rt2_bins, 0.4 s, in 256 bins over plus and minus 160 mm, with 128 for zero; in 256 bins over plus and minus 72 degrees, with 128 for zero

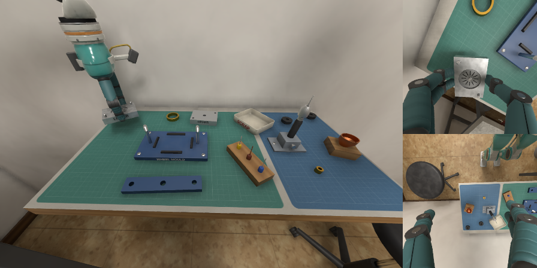R 302 -320 266, 0 0 -100, 0 100 0, 126, tips 0 -75 146, 12 74 147, -12 74 147. L 505 216 63, 2 1 -100, -87 -49 -2, 50, tips 0 34 145, 12 -33 146, -12 -33 147. Base. Head 0 40. Camera 193 0 240, 76 0 -65, 0 -100 0

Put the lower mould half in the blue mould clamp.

0 128 128 128 128 128 128 0 128 128 128 128 128 128 128 128 128 129 123 209 128 128 116 184 128 128 128 128 128 128 128 128 128 128 128 128 128 128
